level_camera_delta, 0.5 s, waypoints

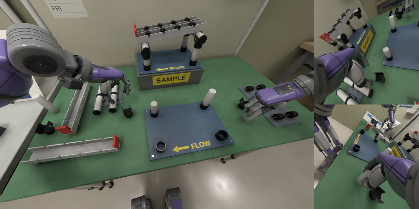R 395 357 233, 0 100 0, -100 0 6, 21, tips 16 28 124, 24 65 125, 7 64 125, -10 40 62. L -141 289 264, 1 100 -2, -61 -1 -79, 48, tips 15 -15 124, 24 -78 126, 6 -78 125, -10 -40 66. Base. Head -11 52. Camera 1277, 0 79 61, 100 0 0

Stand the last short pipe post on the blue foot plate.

R438455481500480500485t500511498i499495499m499493498r500501495 L419495503501505500499t500499500i500500500m500500500r500500500 E500500
